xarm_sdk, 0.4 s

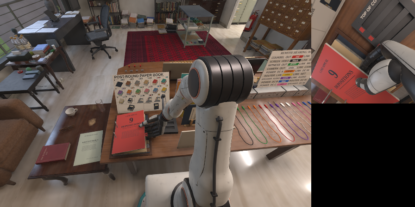R 494 198 69, 3 91 -41, 13 -41 -90, 13, tips 21 49 176, 29 85 178, 6 83 177, -18 82 173, -39 83 155. Base. Camera 21 150 802, 68 -5 -73, -8 -100 0
arm.set_servo_cartesian([494.4, 197.6, 68.9, -114.5, -7.3, 1.7])
arm.set_gripper_position(82)
arm.move_thumb(20.9, 49.3, 176.5)
arm.move_index(29.3, 84.8, 178.1)
arm.move_middle(5.9, 82.8, 177.3)
arm.move_ring(-18.2, 82.2, 173.1)
arm.move_little(-38.9, 82.7, 155.2)
base.move(0.0, 0.0, 0.0)

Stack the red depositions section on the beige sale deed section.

arm.set_servo_cartesian([493.8, 204.1, 55.9, -130.6, -6.7, 3.5])
arm.set_gripper_position(147)
arm.move_thumb(20.9, 44.8, 176.5)
arm.move_index(29.8, 91.2, 176.9)
arm.move_middle(5.9, 87.8, 177.2)
arm.move_ring(-17.5, 88.6, 172.3)
arm.move_little(-38.9, 91.2, 155.2)
